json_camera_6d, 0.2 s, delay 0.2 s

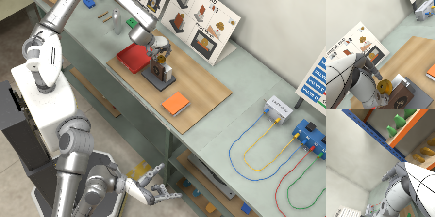R 23 240 1303, 88 -35 33, 46 81 -37, 71, tips 9 -10 133, 16 108 136, 7 47 81, -11 43 71. L -8 -250 1918, -3 51 86, -87 41 -28, 23, tips 14 -23 134, 17 -78 135, 7 -47 79, -11 -44 71. Base. Camera 1677, 2 -52 -85
{"right": {"position": [0.023, 0.240, 1.303], "rotation": [0.139, -0.481, -0.866, 0.460, 0.806, -0.374], "gripper": 0.071, "thumb": [0.009, -0.010, 0.133], "index": [0.016, 0.108, 0.136], "middle": [0.007, 0.047, 0.081], "ring": [-0.011, 0.043, 0.071]}, "left": {"position": [-0.008, -0.250, 1.918], "rotation": [0.496, 0.753, -0.433, -0.868, 0.413, -0.276], "gripper": 0.023, "thumb": [0.014, -0.023, 0.134], "index": [0.017, -0.078, 0.135], "middle": [0.007, -0.047, 0.079], "ring": [-0.011, -0.044, 0.071]}, "base": [0.000, 0.000, 0.000]}

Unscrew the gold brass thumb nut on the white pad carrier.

{"right": {"position": [0.023, 0.240, 1.303], "rotation": [0.139, -0.481, -0.865, 0.458, 0.806, -0.375], "gripper": 0.071, "thumb": [0.009, -0.010, 0.133], "index": [0.016, 0.112, 0.134], "middle": [0.007, 0.047, 0.081], "ring": [-0.011, 0.043, 0.071]}, "left": {"position": [-0.008, -0.249, 1.919], "rotation": [-0.057, 0.852, -0.521, -0.998, -0.058, 0.013], "gripper": 0.017, "thumb": [0.015, -0.026, 0.134], "index": [0.016, -0.073, 0.135], "middle": [0.007, -0.047, 0.081], "ring": [-0.011, -0.044, 0.072]}, "base": [0.000, 0.000, 0.000]}
